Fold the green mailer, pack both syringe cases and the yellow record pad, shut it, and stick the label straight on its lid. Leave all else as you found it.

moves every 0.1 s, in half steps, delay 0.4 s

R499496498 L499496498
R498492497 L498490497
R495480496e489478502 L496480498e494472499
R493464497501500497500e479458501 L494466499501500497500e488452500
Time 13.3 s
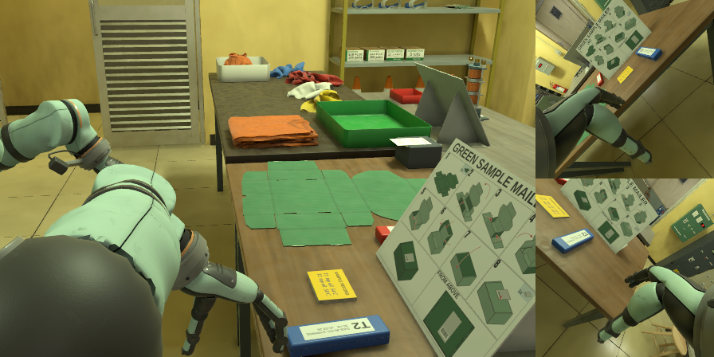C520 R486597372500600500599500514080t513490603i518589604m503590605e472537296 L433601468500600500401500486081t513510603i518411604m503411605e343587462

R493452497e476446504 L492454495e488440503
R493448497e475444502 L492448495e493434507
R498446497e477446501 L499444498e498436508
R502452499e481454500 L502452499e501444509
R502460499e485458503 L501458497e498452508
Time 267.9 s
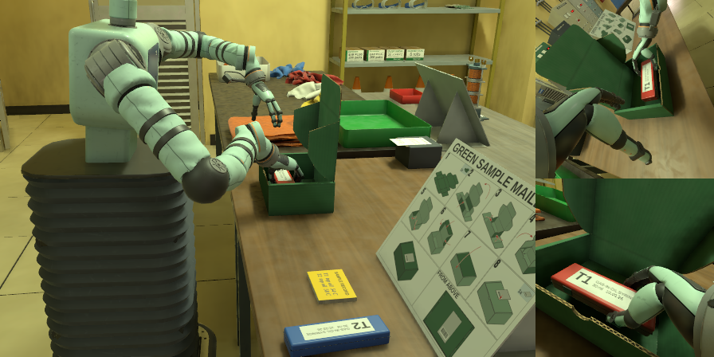C520 R507630583495588546599500512043t513512605i518568605m504568605e465592488 L494599636501600501431500572081t512510603i518411604m504411605e436551713

hold
hold
hold
hold
hold
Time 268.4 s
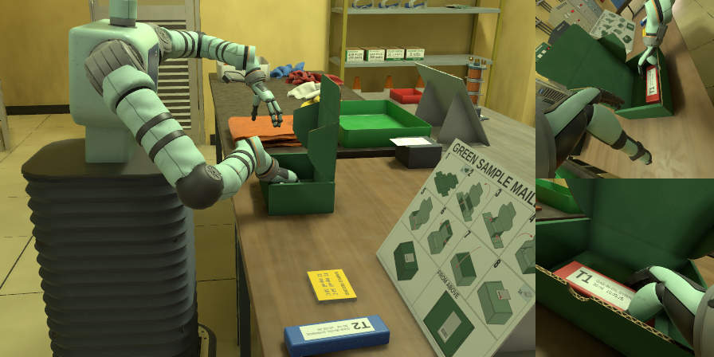C520 R507637583495588547599500512043t513512605i518568605m504568605e462594489 L494599636501600500431500572081t512510603i518411604m504411605e436551713

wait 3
Rt502520496i499487498m500492498
Rt500502500i500499500m500499500
Rt500499500i500501500m500501500
Rt500499500i500502500m500502500
Rt500499500i500502500m500502500
Rt500499500i500503500m500503500
Rt500492499i500507500m500507500
Rt500494500i500505500m500505500
Rt500497500i500502500m500502500
Ri500498500m500499500
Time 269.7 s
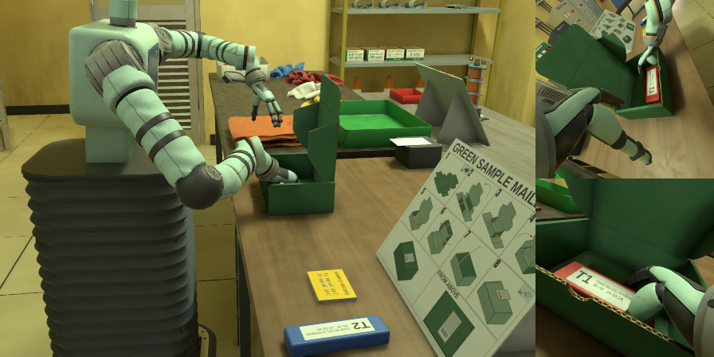C520 R507637583495588547599500511049t512508605i518570605m504570605e462594489 L494599636501600500431500572081t512510603i518411604m504411605e436551713

Rt500502500i500498500
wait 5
R499482498
R497452499
R497428499
R499416498e532464494
R497412495498502501500
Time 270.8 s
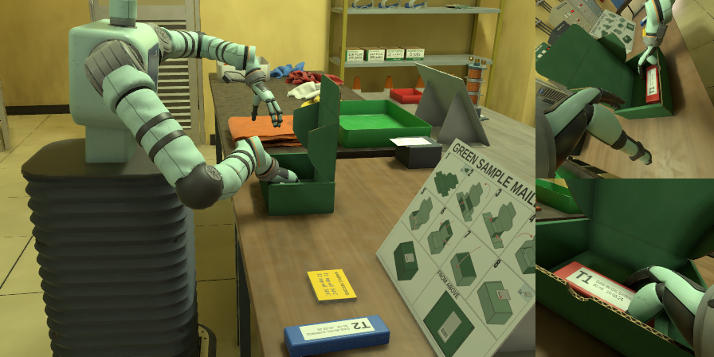C520 R507637583495588547599500511057t512504604i518574605m504574606e462594489 L494599636501600500431500572081t512510603i518411604m504411605e436551713

R492416484498506501500
R489436457495514503500
R482476421490526507500
R478508393487536509500e462480441
R480524382487538509500e453478435
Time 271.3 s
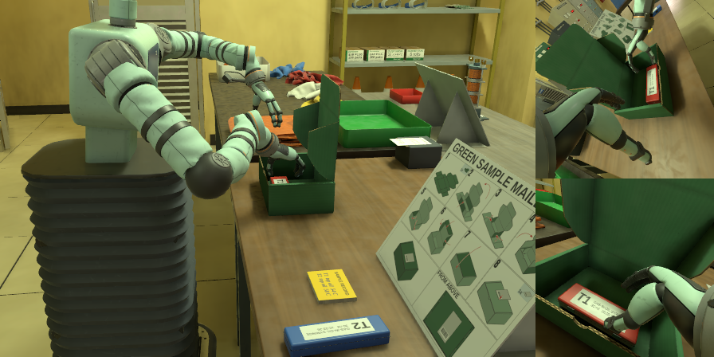C520 R507619582495588546599500511057t512504604i518574605m504574606e468587487 L494599636501600500431500572081t512510603i518411604m504411605e436551713

R488530379487538509500t500495500i500505500m499505500
R497532378485536510500t500491500i500509500m499509500
R507530379485534510500
R514526379487534509500
R521520379487532509500
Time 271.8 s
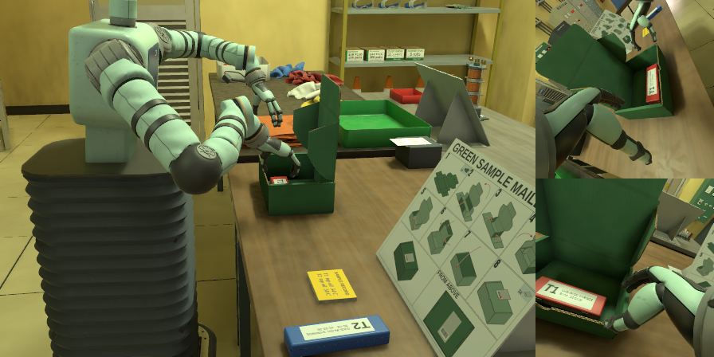C520 R503614560501592539599505485057t512504604i518574605m504574606e461580474 L494599636501600500431500572081t512510603i518411604m504411605e436551713

R530514381488530508500e474448467
R537508381487528506500
R541502383486526504500
R543496386488524503500
R545492385488526503500
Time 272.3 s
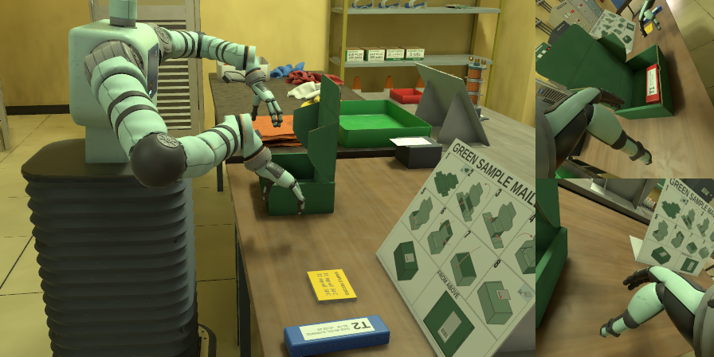C520 R506622526503596527588510453074t512495604i518582605m503583606e448570459 L494599636501600500431500572081t512510603i518411604m504411605e436551713

R539490384487526502500
R536486383486528500500
R531484382486530500500
R523482382486532500500
R518482381484534498500
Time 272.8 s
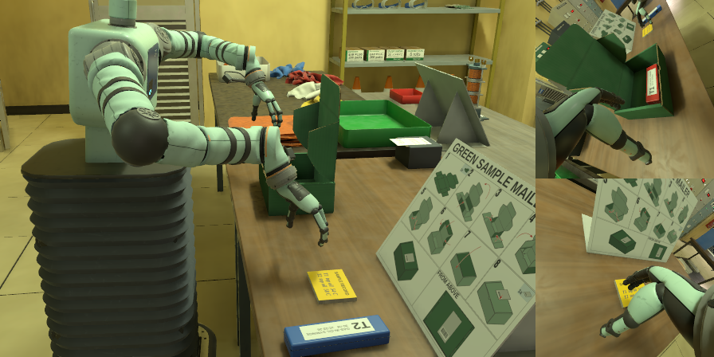C520 R518623493504599516573508432075t512495604i518583605m503583606e444559454 L494599636501600501431500572081t512510603i518411604m504411605e436551713

R512482380483536499500
R506486384483538499500
R500494393483536499500e517506508
R497504414484528501500
R498514449490518499500
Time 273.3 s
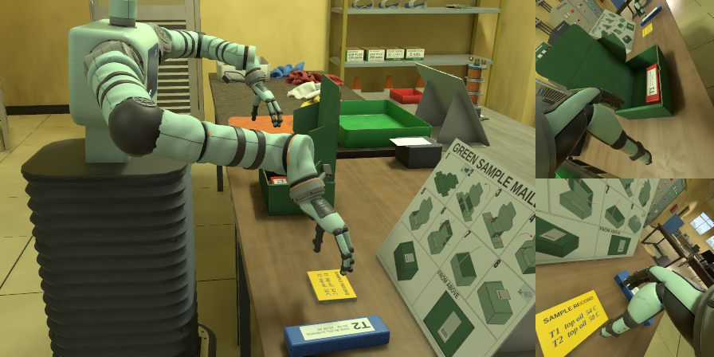C520 R525619463506600503553500415075t512495604i518583605m503583606e444555453 L494599636501600501431500572081t512510603i518411604m504411605e436551713

R497514478494510499500
R497506495
hold
hold
hold
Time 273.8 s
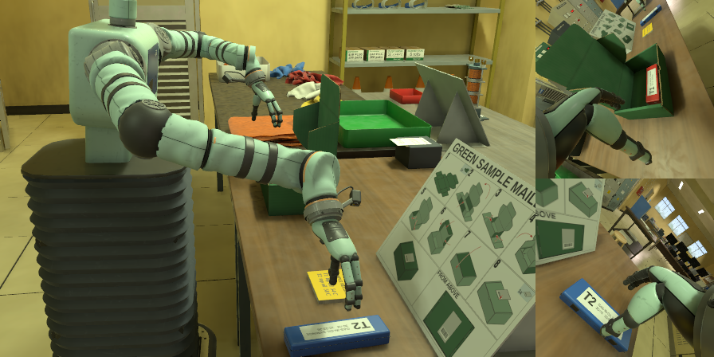C520 R527619433504599488523488404075t512495604i518583605m503583606e447557455 L495599636501600501431500572081t512510603i518411604m504411605e436551713

hold
hold
hold
R499496503
hold
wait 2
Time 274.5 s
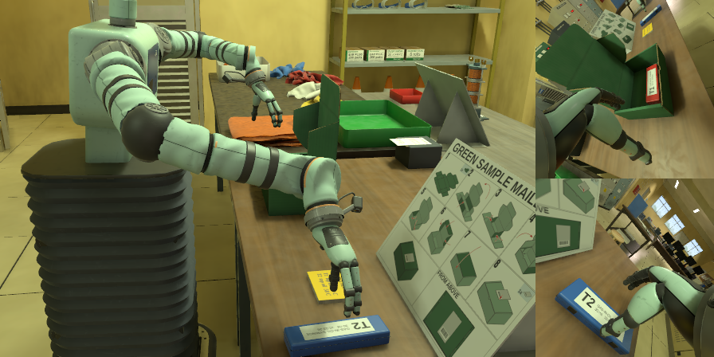C520 R526621432504599487522486403075t512495604i518583605m503583606e448558455 L495599636501600501431500572081t512510603i518411604m504411605e436551713

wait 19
R491526501
R486556500500502500500
R488564500
R494556499t500503500i500498500m500498500
R497540499t500505500i500496500m500496500
R497526502
R497512502t500504501m500499500
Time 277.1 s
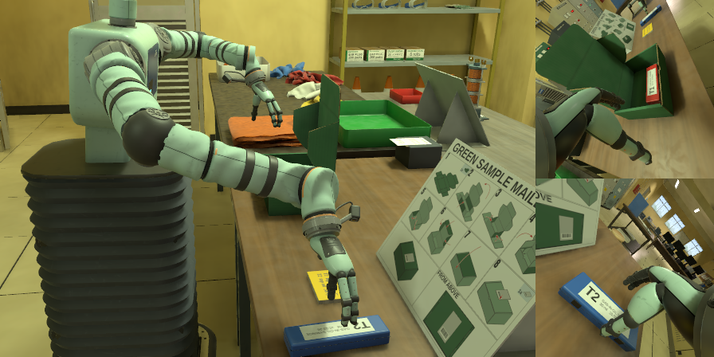C520 R525627432503599487521486403075t512495604i518583605m503583606e448561456 L494599636501600501431500572081t512510603i518411604m504411605e436551713

Rt501514501i500491501m500495500
Rt501500500i500499500m500498500
Rt500499500i500499500
Rt500500499i500497499m500495500
Rt500508500i500490500m500489500
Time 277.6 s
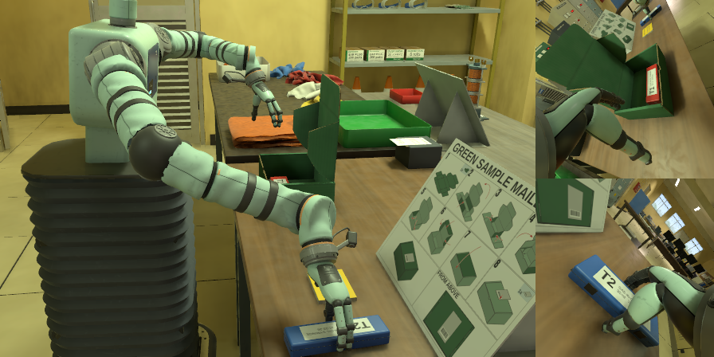C520 R525638432504599487521486403066t512500605i518579605m503580606e449568459 L495599636501600501431500572081t512510603i518411604m504411605e436551713

Ri500489500m500488500
Rt500510500i500502500m500489500
R498498501t500499500i500500499m500500499
Rt500513499i499491499m500497499
Rt502528494i499480496m501491497
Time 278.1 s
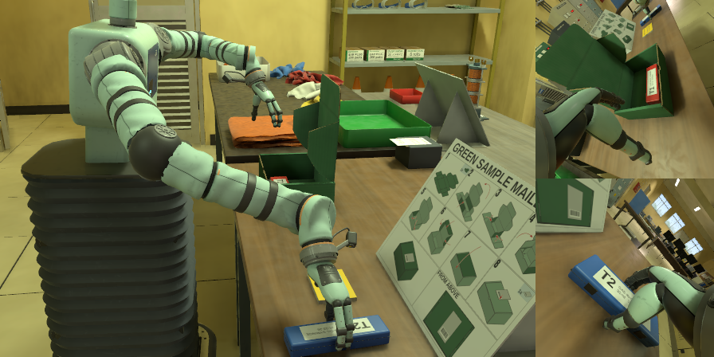C520 R525638432504599487521486403054t513506605i518572605m503573606e449568459 L495599636501600501431500572081t512510603i518411604m504411605e436551713

Rt503538489i499475495m501487497
Rt503536489
Rt503538488i500474493m500484496
Rt503537488
hold
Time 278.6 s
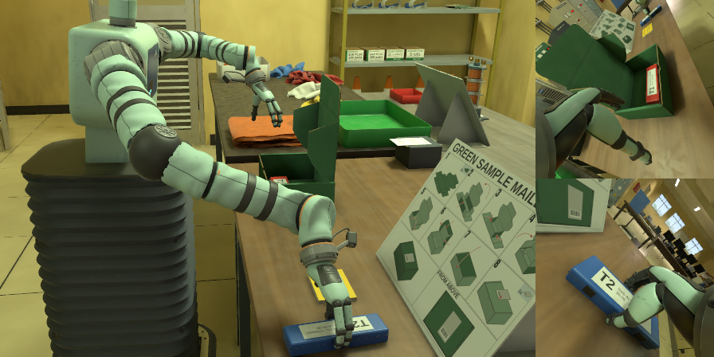C520 R525638432504599487521486403045t513510605i518567605m503568605e449568459 L494599636501600501431500572081t512510603i518411604m504411605e436551713

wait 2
R498498501
R498494501
R498476501
R498460501t503536489i498476494m500486497
R497468499
hold
R498492501t503535490i499477495m501487497
